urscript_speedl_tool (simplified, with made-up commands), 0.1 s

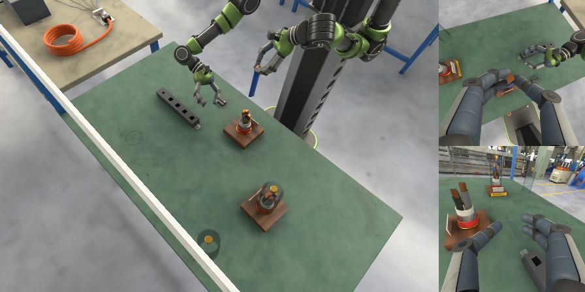R -20 900 747, 22 26 -94, -93 -23 -28, 31, tips 0 -25 145, 12 23 147, -12 24 147. L 155 681 722, -61 77 -20, -30 1 95, 4, tips 0 9 144, 12 -10 146, -12 -13 146. Base. Camera 1039, 2 86 51, 100 -3 0

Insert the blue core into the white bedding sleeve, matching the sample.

right: speedl(in_tool([0.006, -0.005, 0.011, 0.00, 0.00, 0.00]), a=5)
right: rq_move(192)
right: set_thumb([0.000, 0.000, 0.000])
right: set_index([0.000, 0.000, 0.000])
right: set_middle([0.000, 0.000, 0.000])
left: speedl(in_tool([-0.005, -0.016, -0.003, -0.02, 0.01, -0.02]), a=5)
left: rq_move(255)
left: set_thumb([0.000, 0.000, 0.000])
left: set_index([0.000, 0.000, 0.000])
left: set_middle([0.000, 0.000, 0.000])
set_base([0.047, 0.256, -0.44])
